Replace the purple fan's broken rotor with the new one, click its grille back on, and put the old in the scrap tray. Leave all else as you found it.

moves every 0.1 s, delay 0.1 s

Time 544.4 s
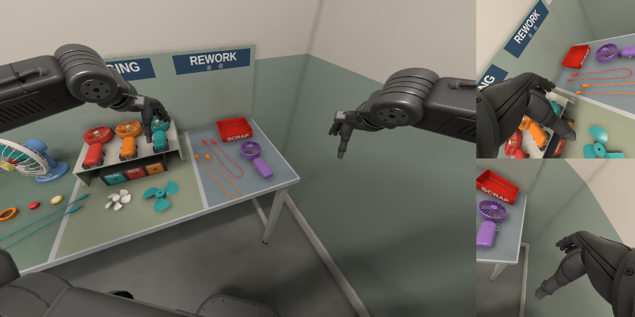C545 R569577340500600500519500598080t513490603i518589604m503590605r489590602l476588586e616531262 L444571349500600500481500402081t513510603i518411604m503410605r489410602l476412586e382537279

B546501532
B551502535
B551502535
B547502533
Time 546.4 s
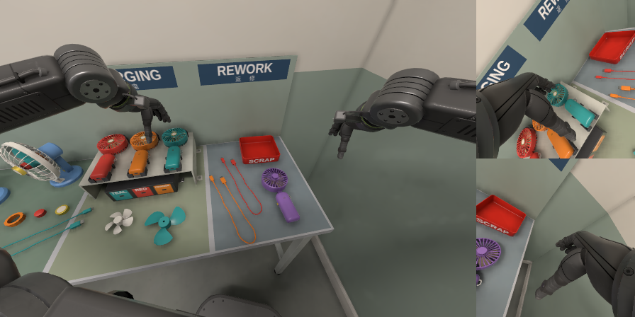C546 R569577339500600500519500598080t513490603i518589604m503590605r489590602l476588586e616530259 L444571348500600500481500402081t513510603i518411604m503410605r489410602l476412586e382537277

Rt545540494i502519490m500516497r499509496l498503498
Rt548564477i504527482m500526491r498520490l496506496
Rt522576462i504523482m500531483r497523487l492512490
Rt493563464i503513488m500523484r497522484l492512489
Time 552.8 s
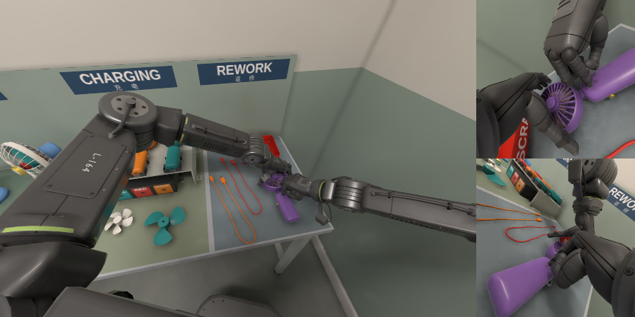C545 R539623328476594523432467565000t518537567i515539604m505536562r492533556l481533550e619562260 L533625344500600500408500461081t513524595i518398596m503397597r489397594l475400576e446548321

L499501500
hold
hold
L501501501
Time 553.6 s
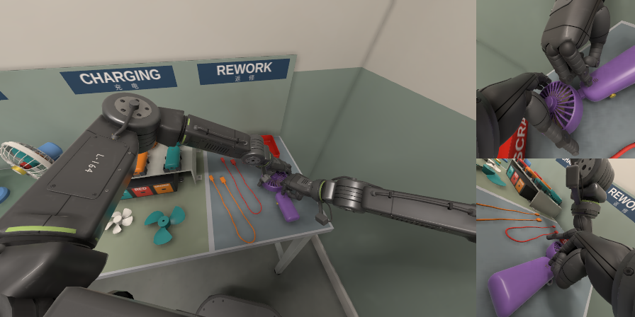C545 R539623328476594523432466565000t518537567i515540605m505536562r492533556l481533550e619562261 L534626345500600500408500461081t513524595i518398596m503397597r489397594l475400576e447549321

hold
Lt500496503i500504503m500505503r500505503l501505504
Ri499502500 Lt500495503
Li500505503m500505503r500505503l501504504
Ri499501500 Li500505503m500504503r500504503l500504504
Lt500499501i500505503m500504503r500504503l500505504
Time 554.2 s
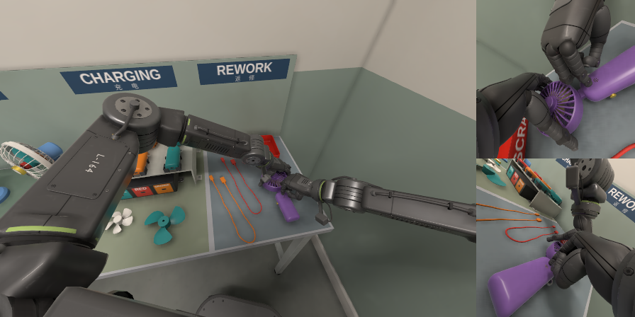C545 R539623328476594523432466565000t518537567i514541604m505536562r492533556l481533550e619562261 L534626345500600500408500461081t513520598i518402599m503402600r490402597l476404580e447549321

Ri499502501 Lt500498502m500504503r500504503l500504503
Ri500500501 Lt500497502i500499500m500505503r500505503l500505504
L499500500t500497502m500505503r500505503l500505503
Lt500496502m500501500r500506502l500505503
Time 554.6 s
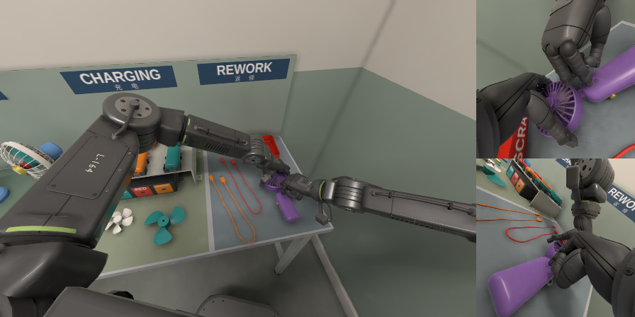C545 R539623328476594523432466565000t518537567i514540605m505536562r492533556l481533550e619562261 L534626345500600500408500461081t513517600i518404600m503407604r490407601l476410584e447549321

Ri499502501 Lt500494503r500506501l500504502
Lt500494503r500503500l500505503
Lt500490503i500507503m500505501r500502501l500497499
Lt501468504i500518505m500511502r500506502l500496498
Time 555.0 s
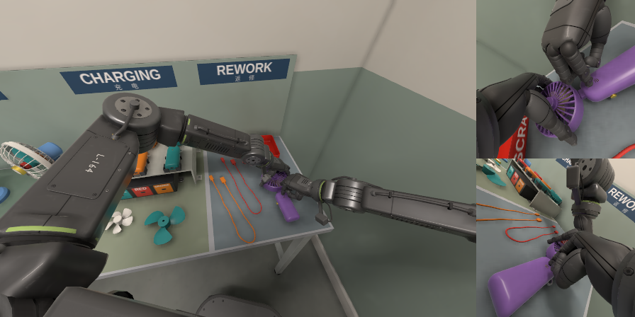C545 R539623328476594523432466565000t518537567i514540605m505536562r492533556l481533550e619562261 L534626345500600500408500461081t512515602i518404601m503407604r489410602l476417588e447549321

Lt502448499i499528506m500517502r501509502
R499509500i500501500 Lt503443495i499529505m500520502r501510502l500501501
R499513500 Lm500521501r501511502
R499515499i499500500 Lt502447494i498528504r501512502
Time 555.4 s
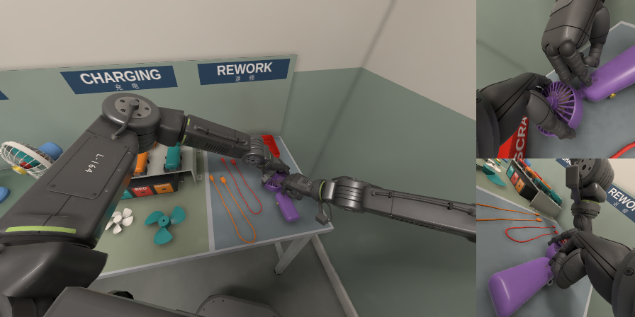C545 R539623329476594524432466565000t518537567i515540604m505536562r492533556l481533550e619562261 L534626345500600500408500462081t513508603i519408602m503407604r489410602l477415587e447549321

R499516499i499501501
Ri500500501 Lm501523501r502511502
R499515500i500501500
Ri500502500
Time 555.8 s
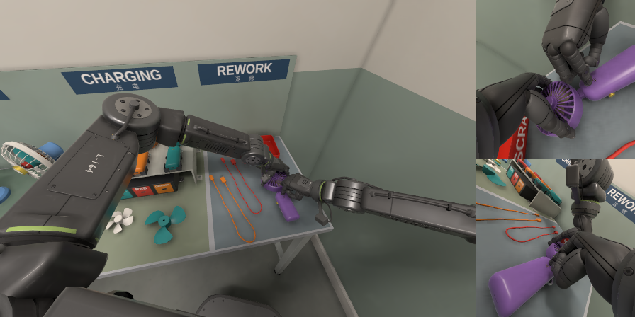C545 R539623329475594524432466565000t518537567i514540605m505536562r492533556l481533550e619562261 L534626345500600500407500462081t513507603i518408602m503407604r488410602l477415588e447549322

Ri499500500 Lt501449494r503514503
Ri499504501
L501496501
Ri500501500 L500491501
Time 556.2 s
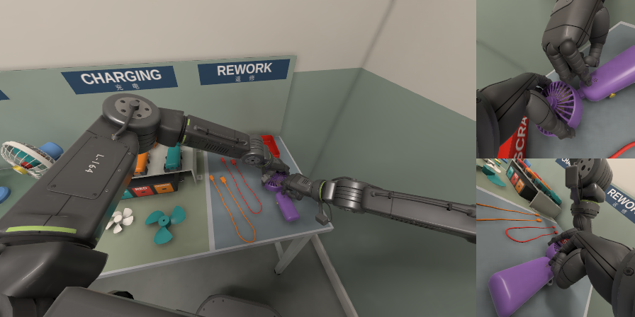C545 R539623329475594524432466565000t518537567i514540605m505536562r492533556l481533550e619562261 L534626345500600500408500462081t513508603i518408602m503407604r489410602l477415588e447549322

L500485501r503512502
Ri500501500 L499478500500500500500
Ri500501500 L490476493500504500500t499449494
L479478486500509500500
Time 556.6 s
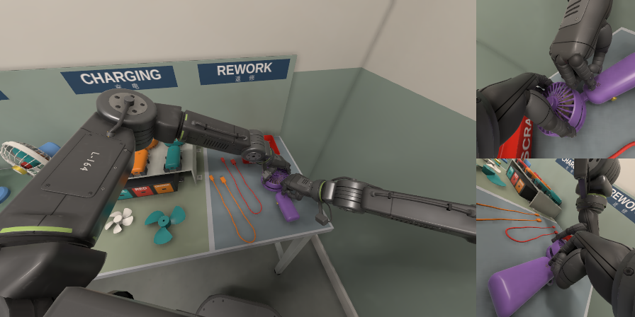C545 R539623329475594524432466565000t518537568i515540604m505536562r492533556l481533550e619562261 L533620345500600501407500463081t515507603i519408602m502407604r488409602l477416588e445546321

L465484477499515500500e460488494
L454491470499519500500t498450495i497527504l500499500e451493491
L448497464499522500500e447498488
L446501462499523500500
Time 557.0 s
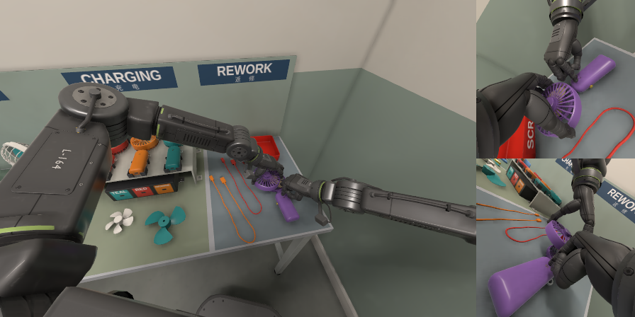C545 R539624329475594524432466565000t518537568i515539604m505536562r492533556l481533550e619563261 L520617336500600501402500481081t513508603i519409602m502407604r488409602l477416588e430544319

R499511499 L446502463499524500500t498449495i497526504m502523502r504513503l500498499
R499508499 L446502463499524500500
R499505499i500502501 L445502463499524500500
R499502499 L445501461499524501500i496527504m502524501r505515503
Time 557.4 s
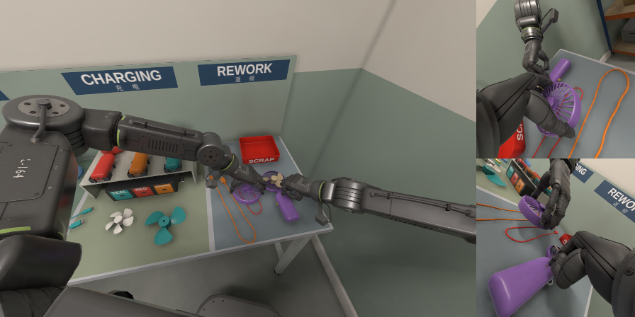C545 R539624329476594523432466565000t518537568i515539604m505536562r492533556l481533550e619562261 L502617323501600501400501508081t511508603i519409602m503407604r488409602l477414587e411547311

R499501499 L445501461499524501500t500450495i496526504m502523501l500502501
Ri499503501 L446502461499523501500e458510467
L447507462499523500500e461508466
R500502499 L451514465499521500500i496525504l500499500
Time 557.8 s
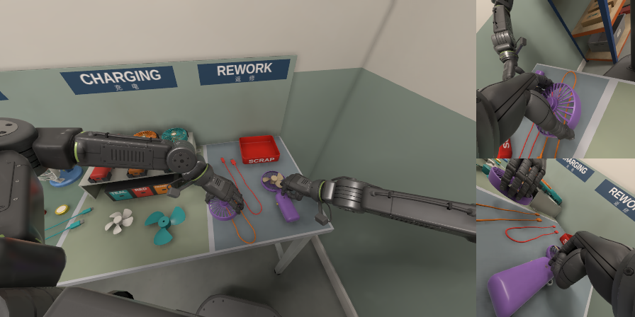C546 R539624328476594523432467565000t518537568i514540605m505536562r492533556l481533550e619562260 L484618310500600501406500534081t511509603i519409602m503407604r489409602l477416588e396551300

L465526475499516501500
L480536486
L492535494
L497527498t500451495i495527504m502525501r504517503l499498499
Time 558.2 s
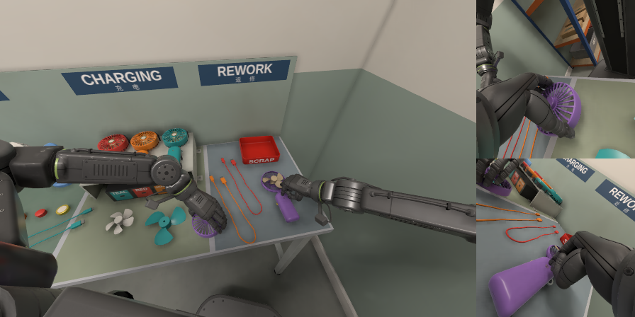C545 R539624328476594523432467565000t518537568i514541605m505536562r492533556l481533550e619562261 L475628304500600500412500547081t512508603i519408602m503407604r489409602l477416588e392556295

L499515499
Ri500501500
hold
hold
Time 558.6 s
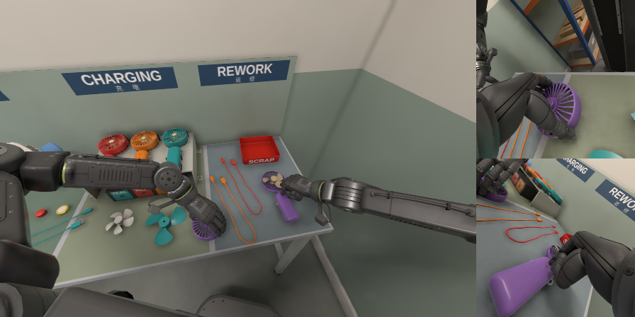C545 R539624328476594523432467565000t518537568i514541605m505536562r492533556l481533550e619562261 L475631304501600500412501547081t512509603i518409602m503408604r489409602l476414587e392557296

L500503499t499474502i498512503m501512502r502507502l500501500
Ri500499500 L500501499t499500500i500501500m500501500r500501500l500501500
L500500500t499501500i500500499m500500499r500499500l500499499
Ri500498500 L500498500t499502500i499500500m500500499r501499499l499496498
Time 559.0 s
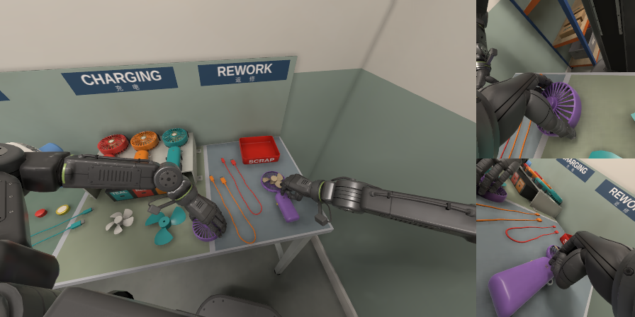C545 R539624328476594523432467565000t518537568i514541605m505536562r492533556l481533550e619562261 L475631304501600499412501547081t513510603i518406601m502405604r488408601l477417588e392557296

Ri499500500 L500493500t499501500i499499499m501499499r501499499l499495497
Ri499500500 L500487500t500501500i499498499m501498499r501498498l499495497
Ri499500500 L503474502501499500500t500506497i500491494m501493495r501492494l500492495
Ri499500500 L509465505500496500500t500513492i500483488m500488491r501486490l500488491
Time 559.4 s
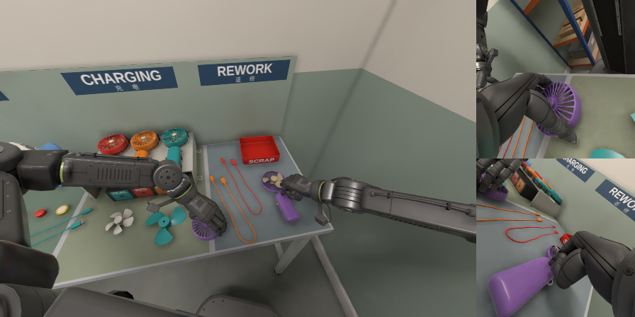C545 R539624328476594523432467565000t518537568i514540605m505536562r492533556l481533550e619562261 L475628304500600500412500547081t513514602i518405600m503404602r489406600l476414587e392557295

Ri499500500 L523469515500490500500t501512492i500487490m500491493r501489493e513483513
Ri500499500 L538481526500484500500t499506495i500495496m500497497r500496498
L548492534500479500500t500500499i500502502m500502502r500502502l500496497
L553498537500477500500i500504504m500503502l499496497
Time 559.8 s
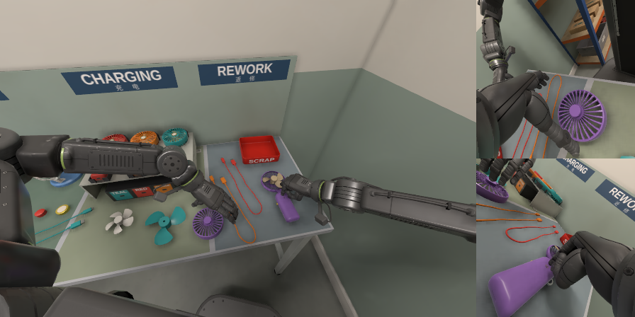C545 R539624328476594523432467565000t518537568i514541605m505536562r492533556l481533550e619562261 L483619310500600500407500536081t513525595i518391590m503395595r489394592l477404579e395552298

L553499538500477499500i500505504
L552500536501478499500i500505504
L544500530501481499500l500499499e540490523
L534500523501485499500e533491517
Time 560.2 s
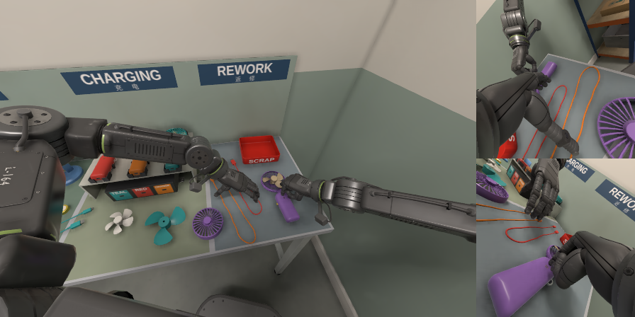C546 R539624328476594523432467565000t518537568i514540605m505536562r492533556l481533550e619562260 L500618322499600499401499511081t513524595i518397595m503397597r489397594l476401577e409549309

L521500514501491499500
hold
hold
hold
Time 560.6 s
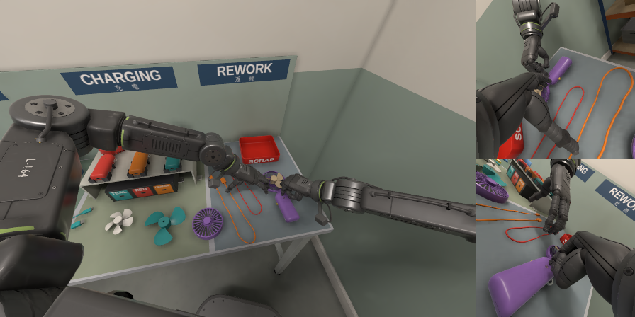C546 R538624328476594523432467565000t518537568i514541605m505536562r492533556l481533550e619562260 L507619327500600500400500500081t513524596i518398596m503397597r489397594l476401577e417546314

hold
hold
hold
L500501500
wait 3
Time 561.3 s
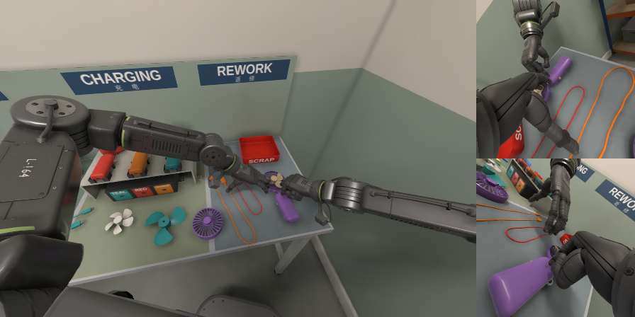C546 R539624328476594523432467565000t518537568i514541605m505536562r492533556l481533550e619562260 L508619327500600500400500500081t513524596i518398596m503397597r489397594l476401577e418547314

Ri500498499
Lt500499501i499502501m500507502r500502501
Lt501495504i497506504m500532502r500516504l500506505
Lt501491506i496510506m501556486r500553496l502531513
Ri500496499 Lt500489506i496511506m502555468r502564474l505559499
Lt500491504m501534466r502549459l506559472
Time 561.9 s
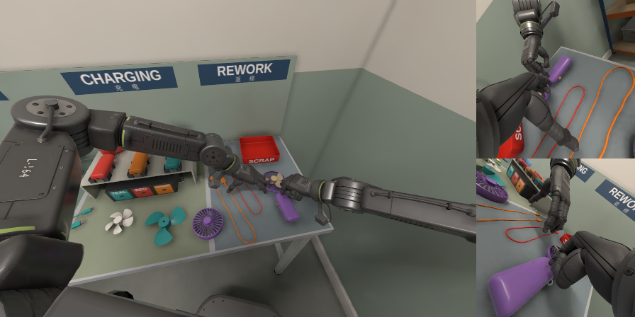C546 R539624328476594523432467565000t518537568i514541605m505536562r492533556l481533550e619562260 L508619327500600500400500500081t513520599i515403600m504429598r489418599l477410584e418547314

Ri500497499 Lt499495502r502520468l504534461
Ri500498499 Lm501503492r501504483l501509473
Lm500501496l500500492
Ri500499499 Lm500501498r500500496l501500498
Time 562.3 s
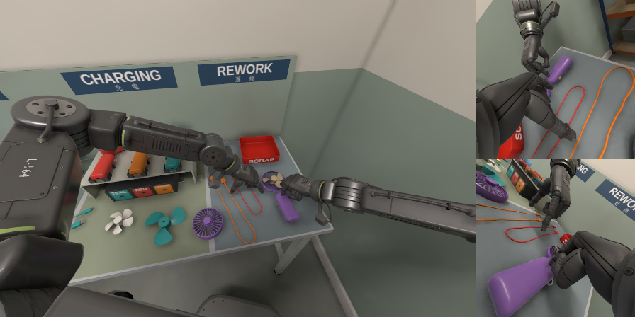C546 R539624328476594523432467565000t518537568i515539604m505536562r492533556l481533550e619562260 L508619327500600500400500500062t513511603i513411604m505463564r491466558l482467553e418547314

Ri500498499 Lr500500498l501500498
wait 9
Ri500499500
hold
hold
Ri500501500
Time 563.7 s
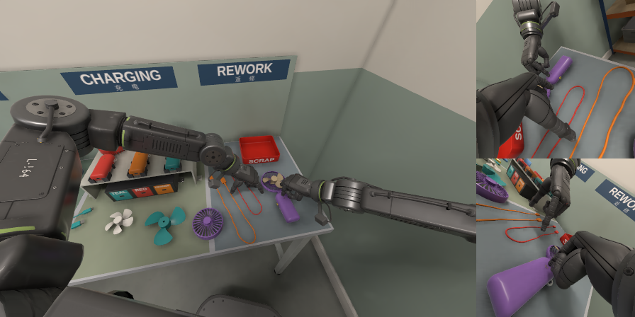C546 R539624328476594523432467565000t518537568i515539604m505536562r492533556l481533550e619562260 L508619327500600500400500500061t512511603i513411604m505464562r492466555l482467551e418547314

hold
Ri500502501
hold
L505499503500498500500t500491500i500510499
L514499509500494500500t500487497i500516492
Ri499501500 L526500518500488500500t500484490i500516488
L538500527500483500500t500487487i500510488
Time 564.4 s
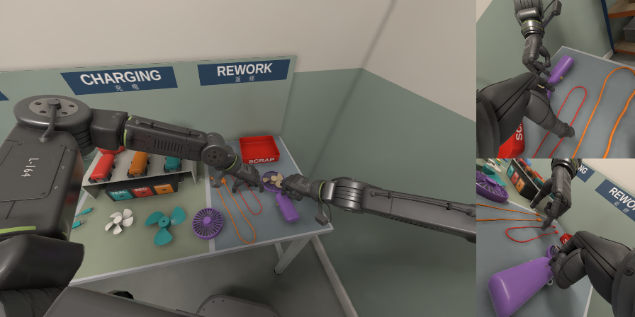C545 R539624328476594523432467565000t518537568i515540605m505536562r492533556l481533550e619562260 L509619328500600500400500498048t512503603i513421603m505464562r492466555l482467551e419547315

L547500534500480500500t501488498i501508500m500500499r500500499l500500499e552493514
L551499537501478500500t500500497i500500498m501500500r500499500
L548498534501480500500t500498498i500501499r500499500
L539499527501483499500t501488496i502512494m500500499r500500499l500500499
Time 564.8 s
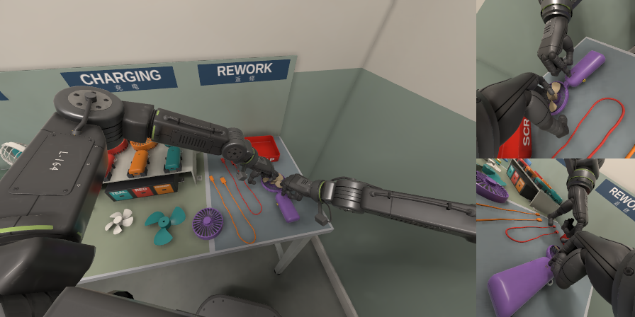C546 R539624328476594523432467565000t518537568i515539604m505536562r492533556l481533550e619562260 L523619339499600499403499477028t513489596i513433595m505464562r492466555l482467550e435545319

L526499518501488499500t500502499i500499499m499500500r500501500l500500501
L513499510t500502498
L505499504m500500501r500500501l500500501
Li499497500
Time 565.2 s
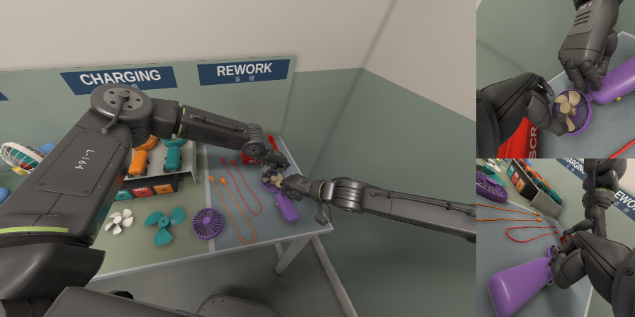C546 R538624328476594523432467565000t518537568i515539604m505536562r492533556l481533550e619562260 L534619346500600500407500462028t513489592i513433592m505464562r492467555l482467550e446545320

Ri499502501
hold
Ri499504501 L499501499t500498500i500503500
R500505500 L498507499t500495500i501505500
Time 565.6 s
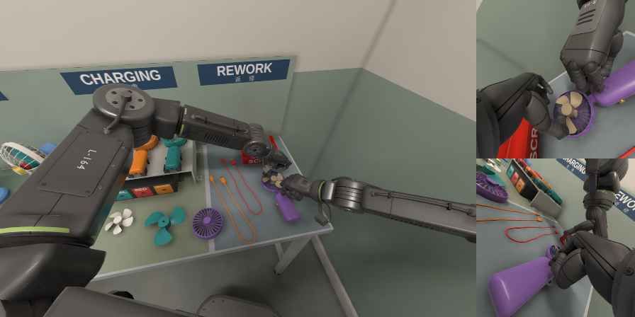C546 R539624328476594523432467565000t518537568i514540605m505536562r492533556l481533550e619562260 L534619346500600500408500462030t513490591i513431592m505464563r492466556l482467551e446545320

R500509500i499502500 L496514499t500496500i500501500
R500512500 L496517499t500492499i501507498m500500499r500500499l500500499
R500515500 L497517499t501500500i500502500m500500499r499500500
L498515500t500497499i501506499r500500499
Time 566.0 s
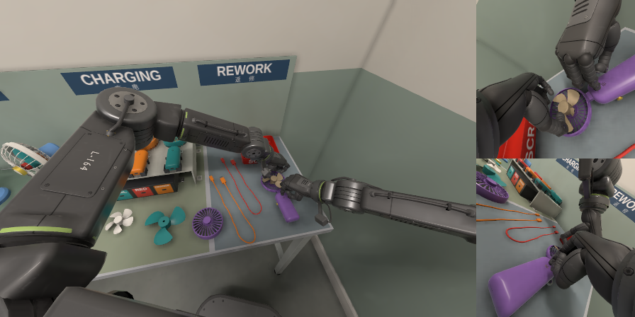C545 R539624328476594523432466565000t518537568i514541604m505536562r492533556l481533550e619562261 L534622346500600500408500462023t513485591i513435591m505463562r492466555l482467550e446547321

L499514500t501490497i502511496m500500498r500500498l501500498
L500510501t500501500i500499500m500500501r500500501l501500500
Ri500500501 Lr500500501
Li499491504l500500501
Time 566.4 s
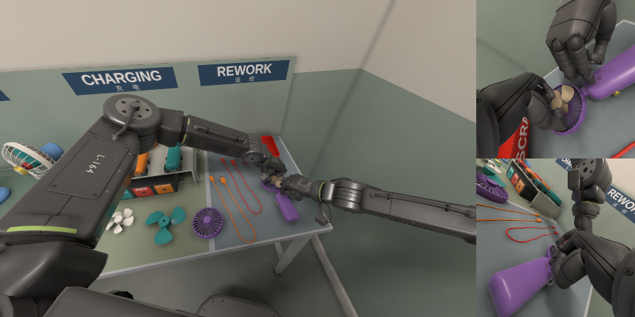C545 R539624329475594524432465565000t518537568i514542604m505536562r492533556l481533550e619563261 L533627347500600500408500462014t514480589i515443588m505464561r492467555l482467549e447550322

Ri500499500 Li499495502
hold
hold
Ri500499500 Li500501500
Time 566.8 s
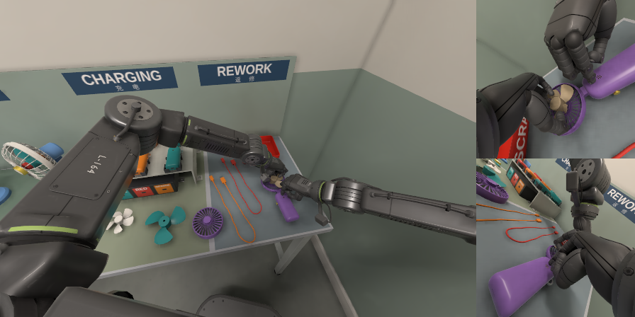C545 R539624329475594524432465565000t518537568i514541605m505536562r492533556l481533550e619563261 L533627347500600500408500462022t514485590i513436592m505463563r492466555l482467550e447550322

hold
L499500502
hold
L499500502
Ri500501500
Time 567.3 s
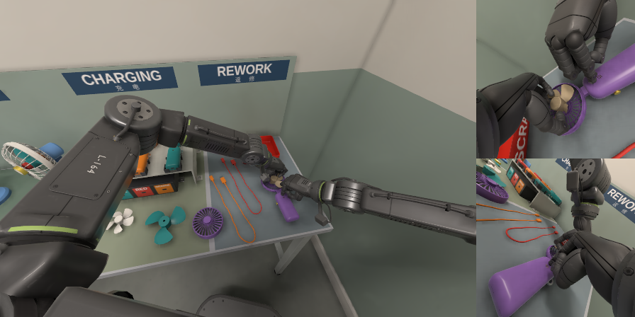C545 R539624329475594524432466565000t518537568i514540605m505536562r492533556l481533550e619563261 L533627347500600500408500462022t514485590i513437592m505463563r492466555l482467550e447550322

hold
hold
Lt500496500i500505500
Ri499503501 L500501501
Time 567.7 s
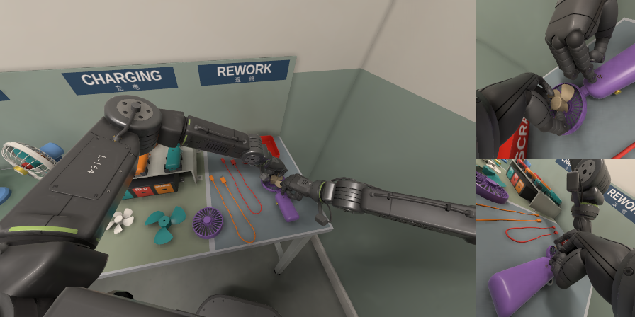C545 R539624329475594524432465565000t518537568i514541605m505536562r492533556l481533550e619563261 L533627347500600500408500462022t514485590i513437592m505463563r492466555l482467550e447550322

Lt501496500i501505500
Lt501497500i501505500
Ri500501500 L499501501t500498500i500505500
Lt500498500i501505500
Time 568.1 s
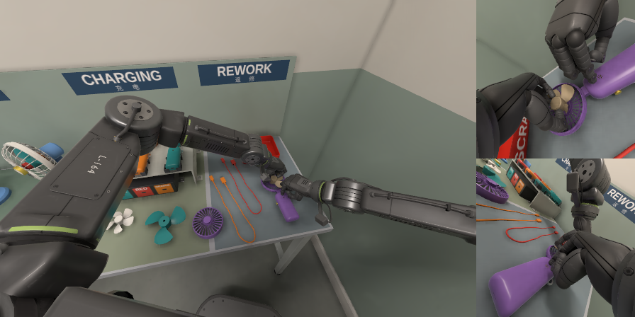C545 R539624329475594524432465565000t518537568i514541605m505536562r492533556l481533550e619563261 L533627347500600500408500462014t514480590i514443592m505463563r492466555l482467550e447551322

L499502501t500497500i500500499
Ri499503501 Lt500497500
Ri500498499 Lt500497499i501506498
Ri500497499 Lt501487494i503517492m500500498r500500498l500499499
